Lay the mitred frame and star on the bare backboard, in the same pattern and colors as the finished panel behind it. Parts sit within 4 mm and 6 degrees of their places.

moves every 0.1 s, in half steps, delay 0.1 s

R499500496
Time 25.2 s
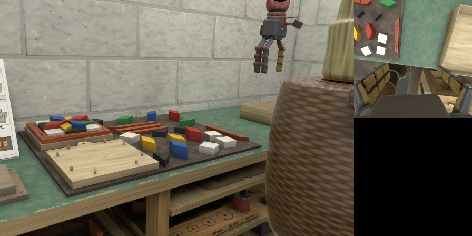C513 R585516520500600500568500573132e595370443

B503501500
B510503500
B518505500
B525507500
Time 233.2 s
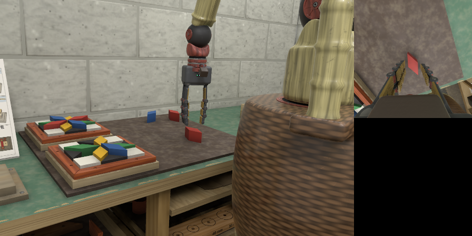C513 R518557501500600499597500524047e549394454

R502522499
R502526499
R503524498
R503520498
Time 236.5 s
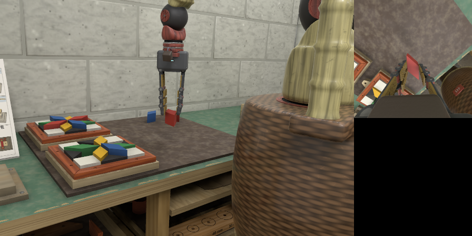C513 R496545482501600500598499481034e543387438

R418502425498550504500
R417500426497548502500
R418500425498548501500
R420500427498548501500
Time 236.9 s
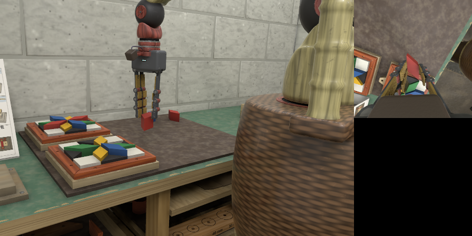C513 R479545467501600500586499449034e535388431

R422500430500546503500
R437502442500538503500
R455502456500528503500
R476506476498518501500
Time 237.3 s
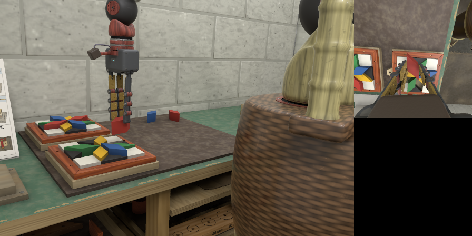C513 R463545453501600500566500425034e526390425

R491508491498508501500
R502510499
R503508500
hold
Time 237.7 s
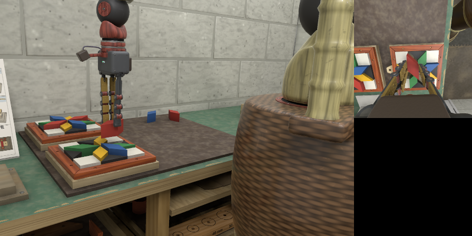C513 R459547450500600499559499420034e524392424

hold
hold
hold
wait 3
R503500498
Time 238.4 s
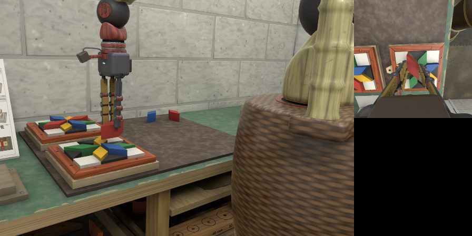C513 R459547450500600499560499420034e523392424

R502502499
R502506499
R503510500
R504510499
R504510499
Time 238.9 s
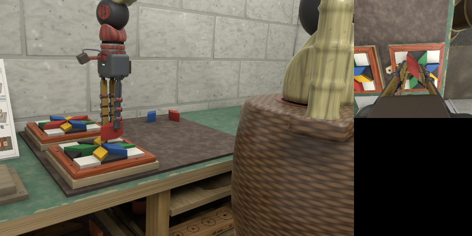C513 R459548450500600499560499420034e522393424

R502510499
R502510499
R502510499
R504510499
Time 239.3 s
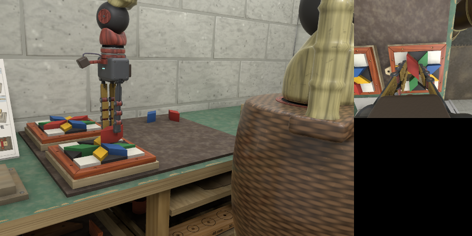C513 R459551450500600499560499420034e521394425

R504510499
R504510499
R504510499
R502510499
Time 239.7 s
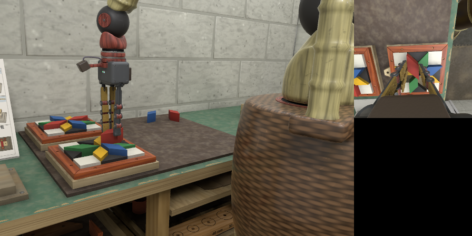C513 R459553450500600499560499420034e520396425

R502510499
R502510499
R503510500
R504510499
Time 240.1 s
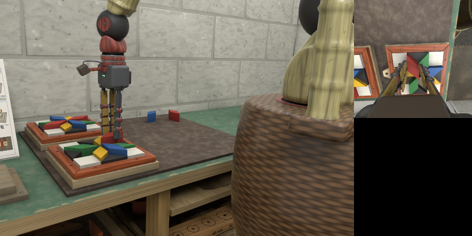C513 R459555450500600499560499420034e519397426

R504512499
R503512498
R502508499
hold
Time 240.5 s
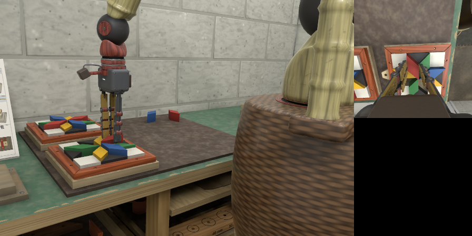C513 R459558450500600499560499420034e517399426

hold
R504500499
hold
R504500499500500500510
R504498499500500500508
hold
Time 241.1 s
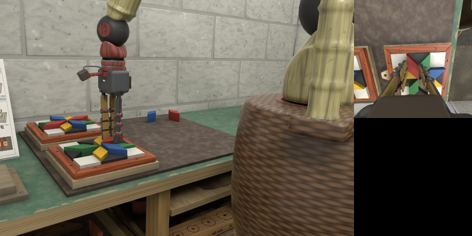C513 R459558450500600499560499420034e517399426

R502500499
R502500499
hold
hold
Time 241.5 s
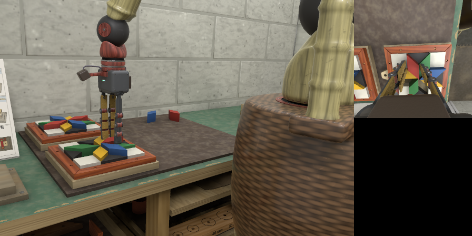C513 R459558450500600499560499420042e517399426

hold
R504490499
R503478500500500500505
R503466505
R506464515
R510474542501498502500
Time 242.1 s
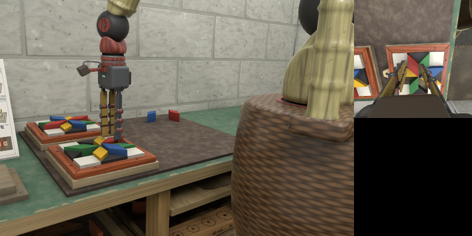C513 R459555451500600499560499420042e519397426

R515486570500496500500
R520496598500496500500
R521498617500496500500
R525498626500494500500
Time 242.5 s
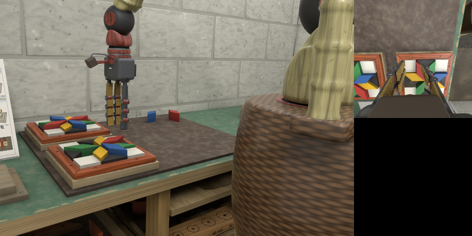C513 R461551464500600499561499421047e522396432

R526500628502492499500
R525498626503492500500
R526500624503494500500
R527500625503494500500
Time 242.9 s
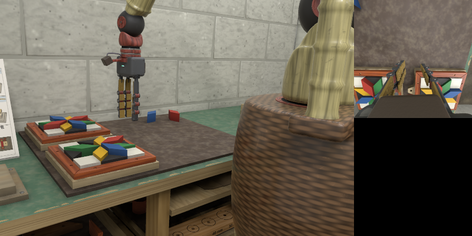C513 R466551490500600498565499424047e525399446

R525500626502494499500
R523498628502494499500
R523498628503494500500
R525498626503492500500
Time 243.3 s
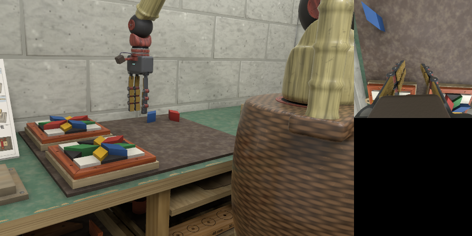C513 R470551516500600498568499427047e527405459

R525500626503492500500
R524500625501494502500
R523500620501494502500
R520504606
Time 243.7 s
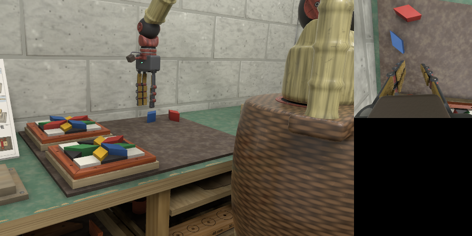C513 R475551542500600498572499430047e529414473

R518510585503496500500
R511518551
R506522525503498500500
R501520504
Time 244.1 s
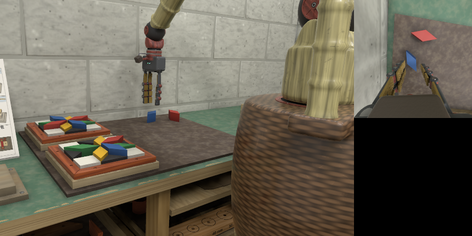C513 R478553561499600498573499432047e531424483

R500516497
hold
hold
hold
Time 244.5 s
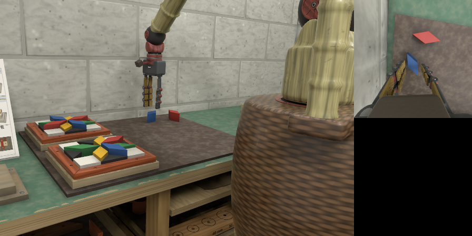C513 R479557562499600499574499433047e530426484

hold
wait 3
R500506497
R500514497
R500522497
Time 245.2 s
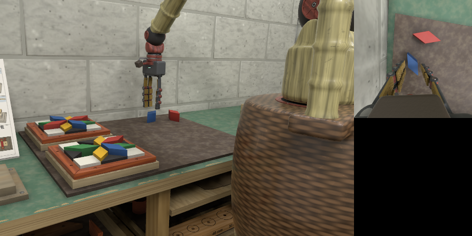C513 R478557562499600499574500433047e530427484

R502524499
R502522499
R502516499
R502510496
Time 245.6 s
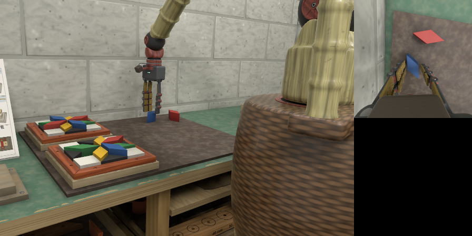C513 R478562562500600499574499433047e529430485

R502506496
hold
R500500497
R500500497500500500478
hold
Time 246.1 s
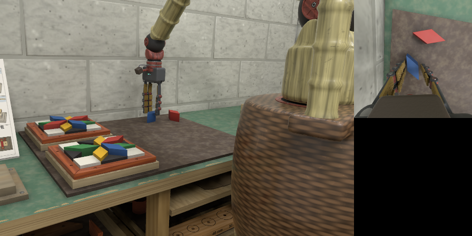C513 R478564562499600499574500433047e529431486

hold
hold
hold
hold
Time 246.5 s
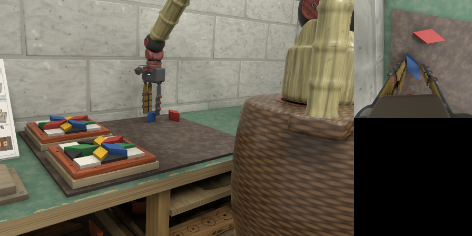C513 R478564562500600499574499432044e529431486

hold
hold
hold
hold
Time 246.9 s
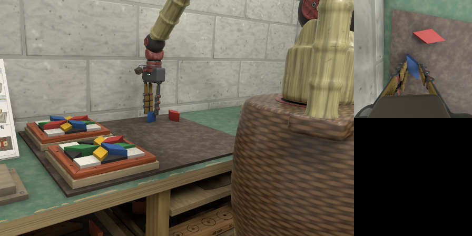C513 R478564562500600499574499432034e529431486

R502486499
R500470497
R500446497
R501432492500498500500
R496426481500494500500
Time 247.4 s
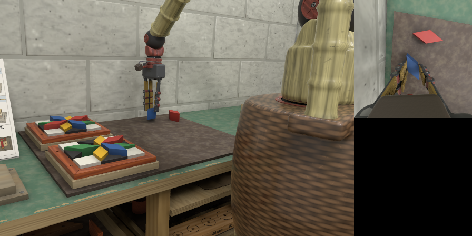C513 R478559562499600499574500432034e530427484

R490436461499488498500
R480458433499478498500
R473476409500470500500
R469492393500464500500
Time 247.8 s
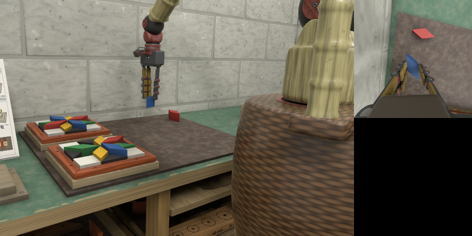C513 R476546555500600499579499439034e531417478

R467494386500462500500
R465498383499460498500
R465500383497460500500
R466500385497462500500
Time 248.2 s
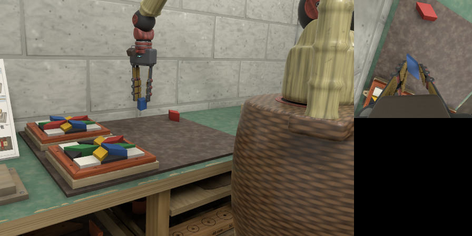C513 R469545532500600500593500463034e528408465

R467500384498462501500
R466498385498462501500
R467500384498462501500
R469498385498460501500
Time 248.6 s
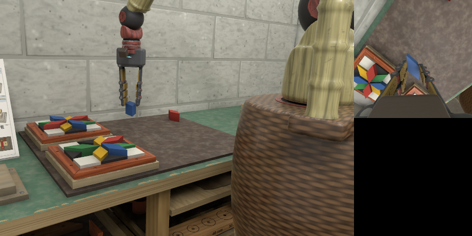C513 R462545509501600499599499490034e524402453

R469498385498460501500
R469498385497462500500
R467498386497462500500
R467500386498462501500
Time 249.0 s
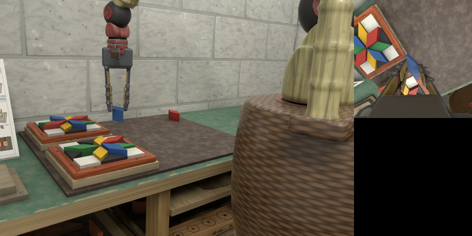C513 R455545485501600499598499518034e521398441

R469500385498462501500
R469500385498462501500
R470498391498464501500
R475500412498470501500
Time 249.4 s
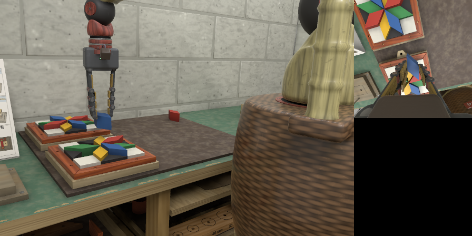C513 R447545461501600500590499544034e518397429

R482500437498478501500
R492504464497486500500
R497508485
R500508497
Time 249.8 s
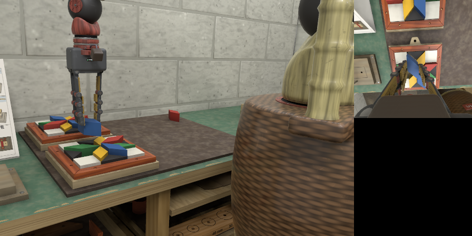C513 R443545447501600499581499559034e515397423

R502506499
R503502498501500502500
hold
R504500499
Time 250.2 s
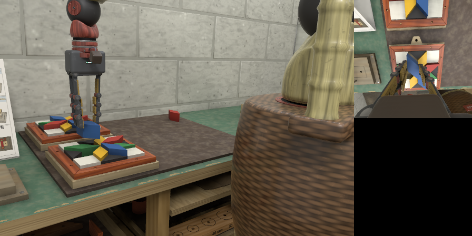C513 R443547447501600499580500559034e514398423

hold
hold
hold
hold
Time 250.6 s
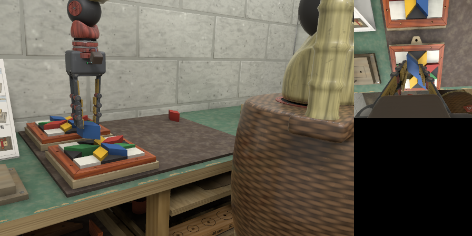C513 R443547447501600499580500559034e514398423

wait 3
R503502498
R503506498
R503510498
R503510500
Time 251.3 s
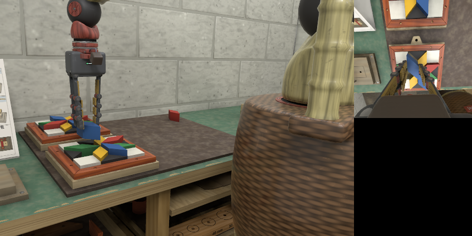C513 R443548446501600499580500559034e514398423

R503510500
R504510499
R503510498
R503510498
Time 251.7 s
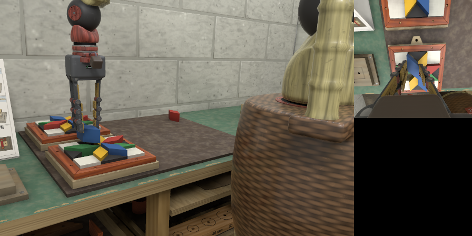C513 R443550447501600499580500559034e513400423

R502510499
R503510500
R503510500
R504510499
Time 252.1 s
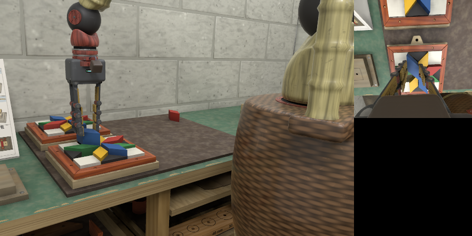C513 R443552447501600499580500559034e512401423

R504510499
R503510498
R502510499
R502510499
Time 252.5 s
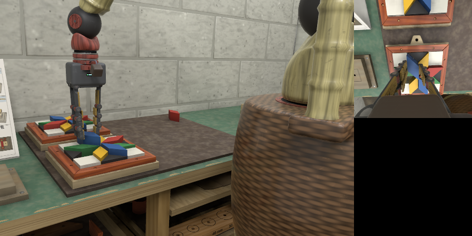C513 R443555447501600499580500559034e511402424

R503510500
R503510500
R503510500
R503508498
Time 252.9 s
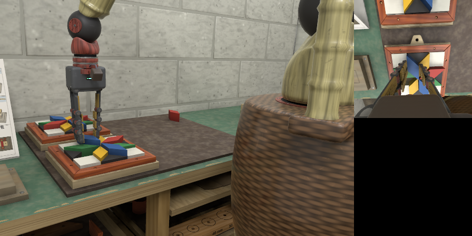C513 R443557447501600499580500559034e509404424

hold
hold
hold
R503500500500500500510
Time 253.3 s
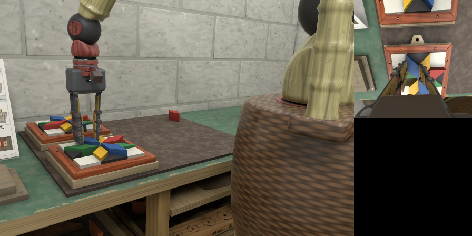C513 R443558446501600499580500559034e509404424

R503500500500500500508
hold
hold
hold
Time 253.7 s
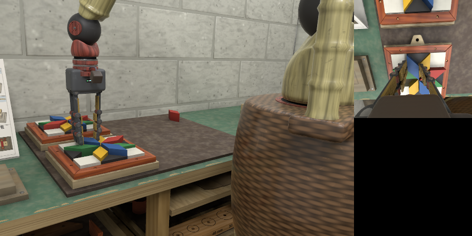C513 R442558447501600499580500559039e509405424

hold
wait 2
R504488499
R504478499500500500505
R505466504
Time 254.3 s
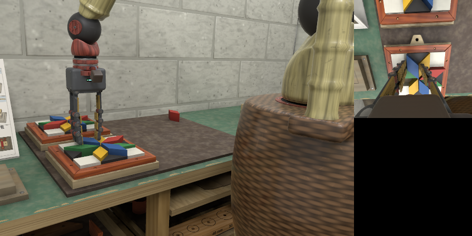C513 R443557447501600499580500559042e509404424

R509464513
R519472538500498500500
R534486562500496500500
R546496590500494500500
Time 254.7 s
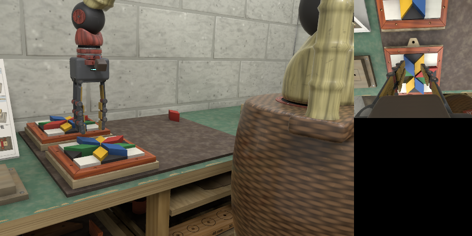C513 R445551452501600499580500560047e513400425

R552498605500492500500
R558500614500492500500
R558498614502492499500
R559498612503490500500
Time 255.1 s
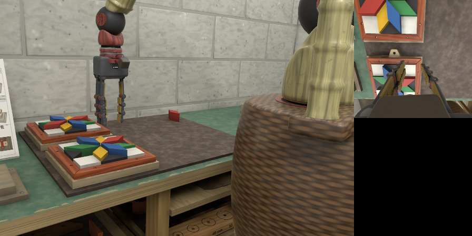C513 R455551473501600498577501564047e518400436

R558498614503490500500
R558500614502492499500
R558500614502492499500
R558500614502492499500
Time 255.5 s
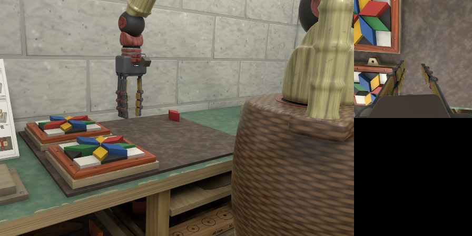C513 R466551497501600498572501569047e524401447

R559500615503492500500
R557498616503492500500
R558500614502490499500
R558500614502490499500
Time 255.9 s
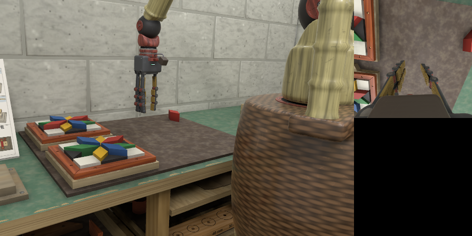C513 R478551520501600498568501573047e530404460

R558500614503492500500
R558500614503492500500
R558498611503492500500
R555498610502492499500
